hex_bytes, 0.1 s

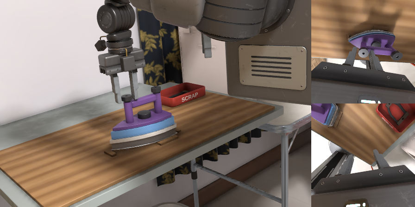R 130 245 1195, 0 100 0, 3 0 100, 60. L -110 307 1014, 0 100 0, 87 0 50, 38. Base. Camera 1237, -3 31 95, 99 10 0

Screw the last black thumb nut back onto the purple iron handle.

8008008008008008007497FE8068068008008F1FFF800800800
